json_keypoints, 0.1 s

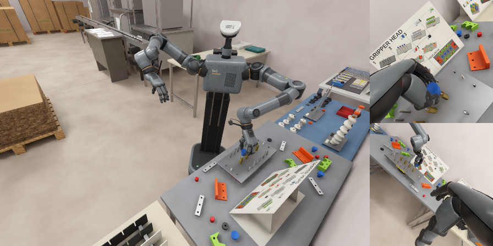R 452 -379 406, 1 0 -100, 58 82 1, 96, tips 17 -13 122, 29 106 123, 6 107 125, -18 107 121. L 579 145 164, -1 -6 -100, -84 -54 4, 22, tips 17 -27 123, 25 -67 124, 6 -65 124, -14 -43 57. Base. Camera 1324 -111 898, -79 -10 -61, -15 99 2
{"right": {"points": [451.1, -380.0, 526.3, 418.8, -426.8, 405.8, 485.7, -332.1, 406.8], "thumb": [16.9, -12.7, 121.9], "index": [29.1, 106.0, 123.5], "middle": [5.6, 106.9, 124.6], "ring": [-18.0, 106.8, 121.1]}, "left": {"points": [579.6, 152.4, 284.1, 561.1, 133.3, 165.2, 596.8, 156.1, 163.5], "thumb": [17.0, -26.7, 123.4], "index": [25.3, -66.7, 124.4], "middle": [5.6, -64.5, 124.2], "ring": [-13.6, -43.0, 56.8]}, "base": [0.0, 0.0, 0.000]}

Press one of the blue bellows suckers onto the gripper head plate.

{"right": {"points": [451.2, -380.3, 526.2, 418.8, -427.1, 405.7, 485.7, -332.4, 406.7], "thumb": [16.8, -12.6, 122.0], "index": [29.1, 105.9, 123.5]}, "left": {"points": [583.6, 152.9, 273.9, 569.3, 137.6, 155.0, 592.3, 152.3, 153.5], "thumb": [19.6, -47.8, 116.9], "index": [24.4, -55.3, 121.3], "middle": [5.6, -53.2, 119.4], "ring": [-13.5, -43.1, 56.8]}}
